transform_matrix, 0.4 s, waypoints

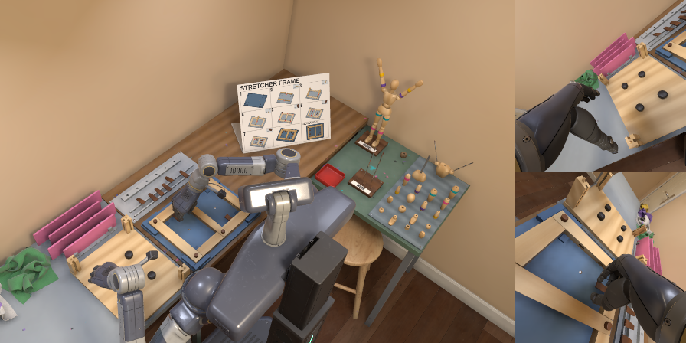R 468 -82 38, 15 -7 -99, 0 100 -7, 13, tips 15 27 125, 15 66 126, 7 43 74, -10 40 66, -21 39 59. L 347 321 203, 0 0 -100, -100 0 0, 96, tips 15 12 123, 21 -106 124, 4 -106 125, -13 -107 122, -28 -104 102. Base. Camera -335 659 1571, 37 -54 -76, -76 -64 9
right matrix: -0.988 0.004 0.154 0.468 -0.006 0.998 -0.067 -0.082 -0.153 -0.067 -0.986 0.038; gripper: 0.013; thumb: 0.015 0.027 0.125; index: 0.015 0.066 0.126; middle: 0.007 0.043 0.074; ring: -0.010 0.040 0.066; little: -0.021 0.039 0.059
left matrix: 0.000 -1.000 -0.002 0.347 -1.000 0.000 -0.002 0.321 0.002 0.002 -1.000 0.203; gripper: 0.096; thumb: 0.015 0.012 0.123; index: 0.021 -0.106 0.124; middle: 0.004 -0.106 0.125; ring: -0.013 -0.107 0.122; little: -0.028 -0.104 0.102
base: 0.000 0.000 0.000

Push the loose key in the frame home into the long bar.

right matrix: -0.988 0.004 0.152 0.464 -0.007 0.997 -0.073 -0.086 -0.152 -0.073 -0.986 0.035
left matrix: 0.000 -1.000 -0.002 0.347 -1.000 0.000 -0.001 0.321 0.001 0.002 -1.000 0.203
